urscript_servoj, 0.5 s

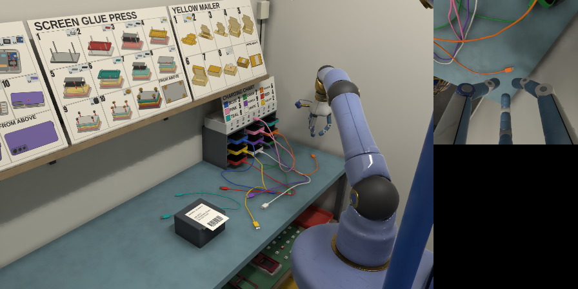R joints 45 55 -18 47 18 76 30, 459 -494 130, 7 -3 -100, 2 -100 3, 25, tips 0 -21 147, 18 11 147, -18 10 147. Torso joints 459. Base. Camera -130 816 759, 59 -67 -45, -75 -66 0
servoj([0.7792, 0.9616, -0.3210, 0.8193, 0.3102, 1.3328, 0.5260])
rq_move(210)
set_thumb([0.000, -0.021, 0.147])
set_index([0.018, 0.011, 0.147])
set_middle([-0.018, 0.010, 0.147])
set_torso([0.459])
set_base([0.000, 0.000, 0.0000])

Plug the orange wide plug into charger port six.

servoj([0.7707, 1.0902, -0.3252, 0.8065, 0.3091, 1.2660, 0.5766])
set_thumb([0.000, -0.020, 0.147])
set_base([0.000, 0.000, 0.0001])
